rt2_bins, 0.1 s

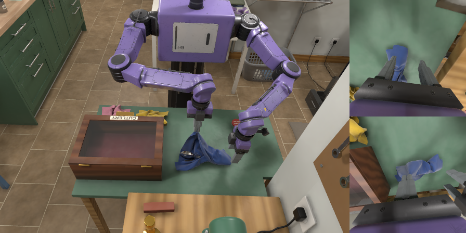R 501 6 166, 9 0 -100, 1 100 0, 2. L 579 160 98, 0 -8 -100, 100 -1 0, 60. Base. Camera 1150 -117 931, -68 3 -73, 0 100 4

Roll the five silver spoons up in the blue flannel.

0 130 129 130 128 128 128 255 128 128 128 128 128 128 92 128 128 128
